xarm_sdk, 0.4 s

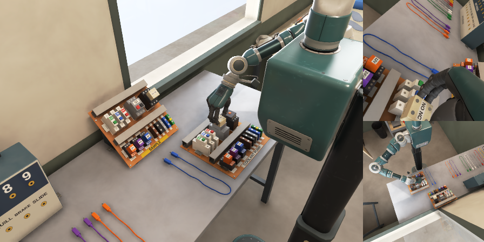R 378 -153 138, 0 0 -100, 8 100 0, 33, tips 15 23 124, 24 71 126, 6 71 125, -10 42 57, -22 41 51. Base. Camera -97 597 883, 51 -56 -65, -75 -66 -3
arm.set_servo_cartesian([378.0, -153.0, 138.0, -179.9, 0.3, 175.4])
arm.set_gripper_position(289)
arm.move_thumb(14.9, 22.9, 124.1)
arm.move_index(23.6, 70.5, 125.5)
arm.move_middle(6.4, 70.5, 125.4)
arm.move_ring(-10.2, 41.7, 56.6)
arm.move_little(-21.7, 41.5, 51.0)
base.move(0.0, 0.0, 0.0)

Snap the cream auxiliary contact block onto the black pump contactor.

arm.set_servo_cartesian([399.6, -252.9, 123.8, -180.0, 0.2, 180.2])
arm.set_gripper_position(158)
arm.move_thumb(16.1, 42.4, 119.2)
arm.move_index(22.5, 60.0, 123.3)
arm.move_middle(6.0, 59.9, 122.1)
arm.move_ring(-10.5, 41.9, 56.5)
arm.move_little(-21.4, 41.5, 50.7)
base.move(-0.1, -0.2, 0.0)
